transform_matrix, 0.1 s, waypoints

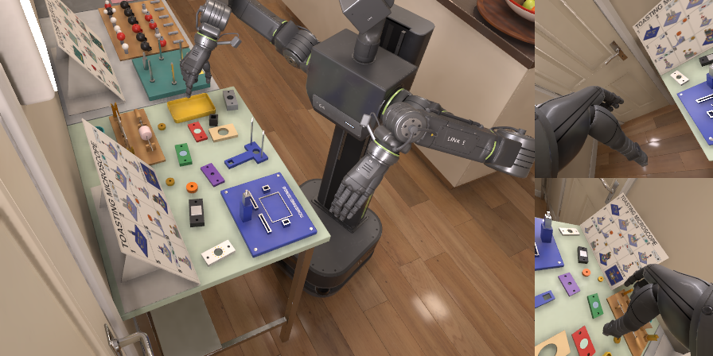R 436 -280 245, 0 0 -100, 99 16 0, 48, tips 13 -2 104, 13 81 105, 5 37 63, -8 34 56, -18 33 50. L 470 280 297, 0 0 -100, -100 4 0, 81, tips 13 10 103, 18 -89 104, 3 -90 105, -11 -90 102, -24 -88 86. Base. Camera 1048 530 1046, -49 -42 -76, -70 71 6
right matrix: -0.163 0.987 -0.001 0.436 0.987 0.163 -0.003 -0.280 -0.003 -0.001 -1.000 0.245; gripper: 0.048; thumb: 0.013 -0.002 0.104; index: 0.013 0.081 0.105; middle: 0.005 0.037 0.063; ring: -0.008 0.034 0.056; little: -0.018 0.033 0.050
left matrix: -0.039 -0.999 -0.002 0.470 -0.999 0.039 0.001 0.280 -0.001 0.002 -1.000 0.297; gripper: 0.081; thumb: 0.013 0.010 0.103; index: 0.018 -0.089 0.104; middle: 0.003 -0.090 0.105; ring: -0.011 -0.090 0.102; little: -0.024 -0.088 0.086
base: 0.000 0.000 0.000

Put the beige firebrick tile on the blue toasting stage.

right matrix: -0.415 0.910 0.000 0.410 0.910 0.415 -0.004 -0.279 -0.003 -0.002 -1.000 0.196; thumb: 0.013 -0.003 0.104; index: 0.013 0.080 0.105; ring: -0.009 0.034 0.055
left matrix: -0.038 -0.999 -0.002 0.470 -0.999 0.038 0.001 0.279 -0.001 0.002 -1.000 0.297
base: -0.001 0.000 -0.001
